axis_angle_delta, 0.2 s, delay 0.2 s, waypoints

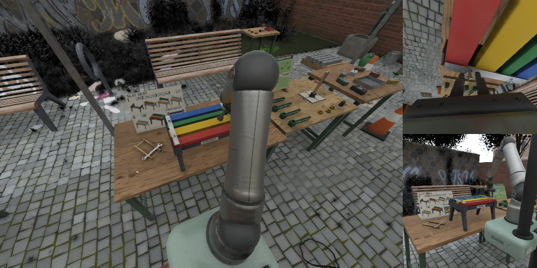R 539 -314 276, 20 -46 -87, 91 42 -1, 24. Camera 5 121 862, 62 -25 -75, -37 -93 0

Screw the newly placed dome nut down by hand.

position: 0.2 -0.3 -0.2; rotation: 0.74 0.45 0.50 27.7
